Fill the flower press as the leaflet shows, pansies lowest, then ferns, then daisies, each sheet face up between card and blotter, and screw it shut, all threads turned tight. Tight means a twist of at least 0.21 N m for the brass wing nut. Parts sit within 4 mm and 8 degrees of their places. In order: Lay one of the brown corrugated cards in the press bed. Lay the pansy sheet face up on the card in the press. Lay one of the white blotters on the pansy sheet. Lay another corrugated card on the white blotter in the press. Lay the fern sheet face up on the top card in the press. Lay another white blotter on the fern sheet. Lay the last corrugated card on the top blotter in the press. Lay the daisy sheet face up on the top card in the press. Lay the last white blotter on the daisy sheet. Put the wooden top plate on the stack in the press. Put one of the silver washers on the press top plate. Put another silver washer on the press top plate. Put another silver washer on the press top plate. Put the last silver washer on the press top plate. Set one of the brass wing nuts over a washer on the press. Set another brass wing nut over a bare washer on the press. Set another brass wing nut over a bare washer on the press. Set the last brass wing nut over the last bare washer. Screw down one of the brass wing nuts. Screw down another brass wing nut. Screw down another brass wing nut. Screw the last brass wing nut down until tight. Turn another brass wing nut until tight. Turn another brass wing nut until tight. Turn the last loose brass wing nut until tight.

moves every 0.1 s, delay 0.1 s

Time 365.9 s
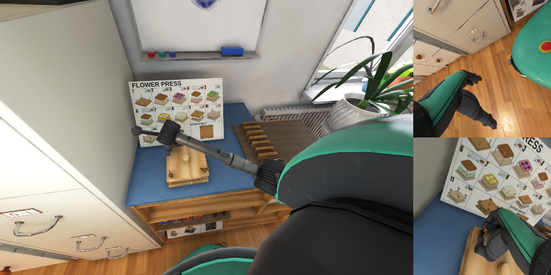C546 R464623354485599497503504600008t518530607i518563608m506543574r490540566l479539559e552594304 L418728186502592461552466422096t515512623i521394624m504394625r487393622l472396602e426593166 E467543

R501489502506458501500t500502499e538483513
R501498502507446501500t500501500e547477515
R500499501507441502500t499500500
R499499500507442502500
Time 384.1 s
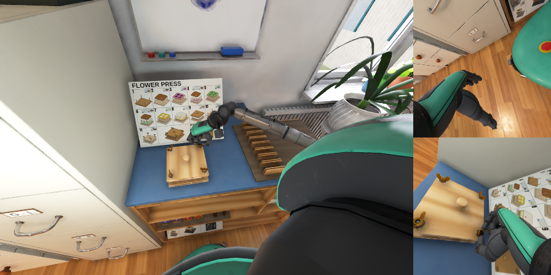C546 R495624361501600499404501526008t517531606i518563608m506543574r490540566l479539559e587573308 L418728186502592462552466422096t515512623i521394624m504394625r487393622l472396602e426593166 E467543

R500499500501553500500
R500499500502557500500
R500499499502559500500t501501500
R500499499501560499500
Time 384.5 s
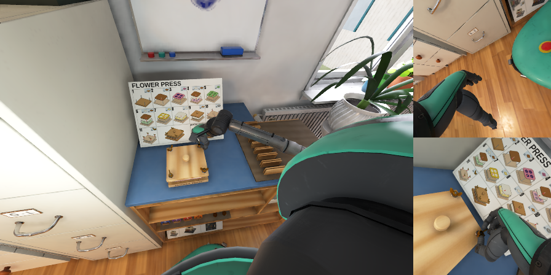C546 R496624361500600499447501585008t517531606i518563608m506543574r490540566l479539559e586580302 L418728186502592462552466422096t515512623i521394624m504394625r487393622l472396602e426593166 E467543

R499499499501560499500
R499499499501560499500
R499495499500546498500
R498486499500517498500t502502499
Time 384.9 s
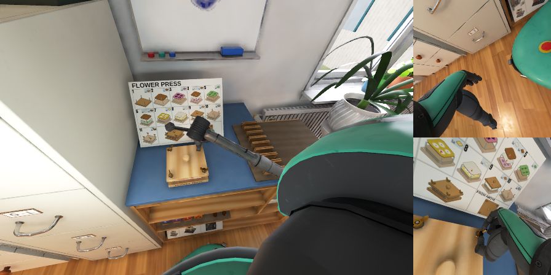C546 R496624361498600500527500596008t517530607i518563608m506543574r490540566l479539559e566594299 L418728186502592462552466422096t515512623i521394624m504394625r487393622l472396602e426593166 E467543

R499483501500485499500
R500488502499460499500e540484506
R501496501499446499500e554476504
R500499500499440500500t499499500e556469504
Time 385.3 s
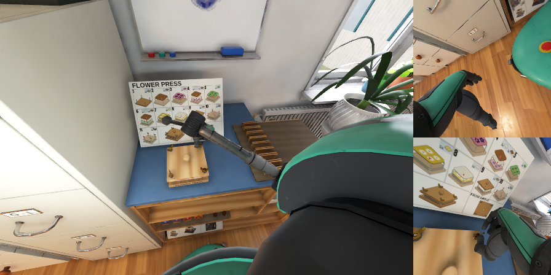C546 R496619361499600500520500598007t519532606i518563608m506543574r490540566l479539559e567593300 L418728186502592461552466422096t515512623i521394624m504394625r487393622l472396602e427593166 E467543

R499500500499439501500
R499500500499439501500
R499499500499441501500
R499498501499443501500e515463520
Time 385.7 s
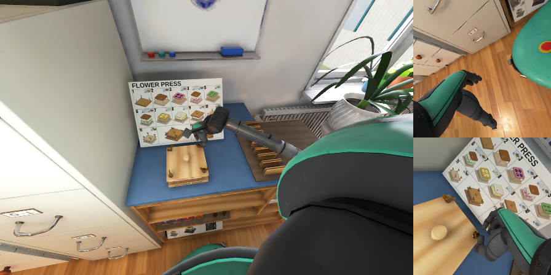C546 R495620360501600500441501580007t518531606i518563608m506543574r490540566l479539559e586580303 L418728186502592462552466422096t515512623i521394624m504394625r487393622l472396602e426593166 E467543

R499498501499444501500e503468524
R500498502499445501500
R500499501499445502500
R498499500498443502500
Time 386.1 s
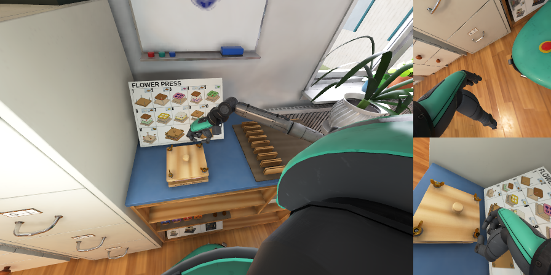C546 R495619361502600500401502516007t518531606i518563608m506543574r490540566l479539559e587568311 L418728186502592461552466422096t515512623i521394624m504394625r487393622l472396602e426593166 E467543

R498499499498441501500
R498498499499440501500
R498499499499439501500
R499499499499439500500
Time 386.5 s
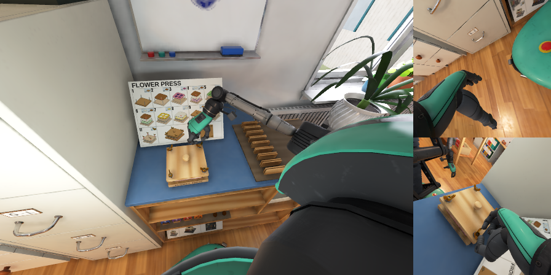C546 R495619361500600501420500440007t518531606i518563608m506543574r490540566l479539559e571572319 L418728186502592461552466422096t515512623i521394624m504394625r487393622l472396602e426593166 E467543

R499498498499443500500e450485518
R499497499499463499500
R500497500499484499500
hold
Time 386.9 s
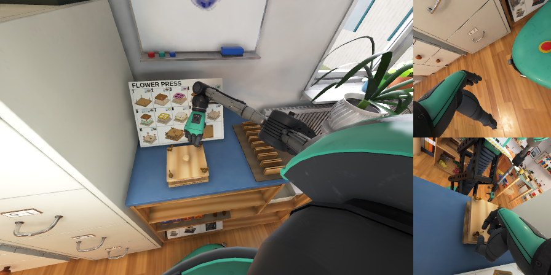C546 R495619361499600500480500402007t518531606i518563608m506543574r490540566l479539559e553568326 L418728186502592461552466422096t515512623i521394624m504394625r487393622l472396602e427593166 E467543

hold
hold
R499500500
R499502500500501500500
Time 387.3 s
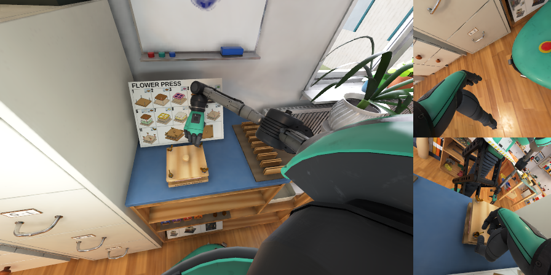C546 R495619361500600500483499401007t518531606i518563608m506543574r490540566l479539559e551567326 L418728186502592461552466422096t515512623i521394624m504394625r487393622l472396602e426593166 E467543

R500510499501508500500
R501517499501518500500
R501514500501535500500e530509491
R501506501500550500500
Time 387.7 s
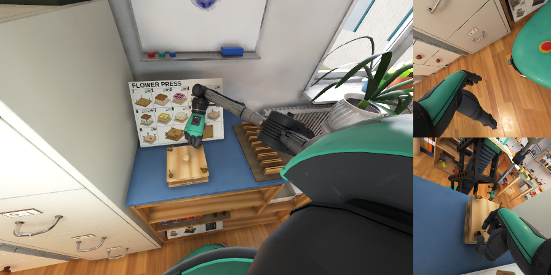C546 R495623360500600500471500404007t518531606i518563608m506543574r490540566l479539559e554569325 L418728186502592461552466422096t515512623i521394624m504394625r487393622l472396602e427593166 E467543

R502500501501558500500
R502500501501560501500
R501500500501560501500
R501500500501559501500
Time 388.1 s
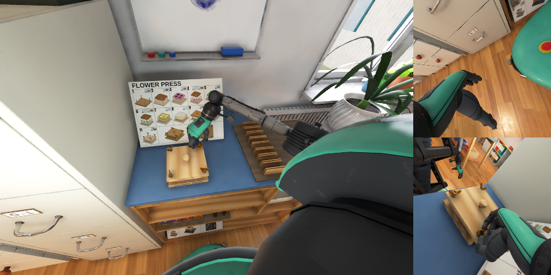C546 R495625361501600500414501449008t517531606i518563608m506543574r490540566l479539559e573572318 L418728186502592462552466422096t515512623i521394624m504394625r487393622l472396602e426593166 E467543

R501499500501556500500
R500499499501554501500e527495482
R499500498501553501500e513518476
R500500498501555501500t501501500e499534473
